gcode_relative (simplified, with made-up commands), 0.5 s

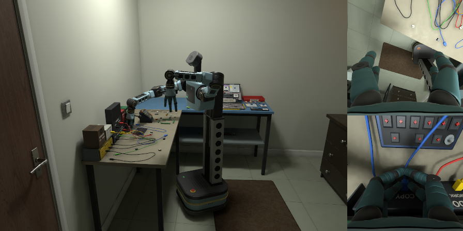R 629 -155 835, 14 -7 -99, 42 91 0, 0, tips 19 -6 127, 19 4 127, -19 13 131, -19 -13 131. L 409 363 1133, 0 0 -100, -1 -100 0, 112, tips 19 66 131, 19 -66 131, -19 -66 131, -19 66 131. Base. Camera 866 1882 1600, -29 -91 -31, -95 30 -1

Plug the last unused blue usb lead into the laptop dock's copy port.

T1 G91 G1 X1.7 Y-0.5 Z0.2
T2 G91 G1 X0.0 Y0.1 Z0.0
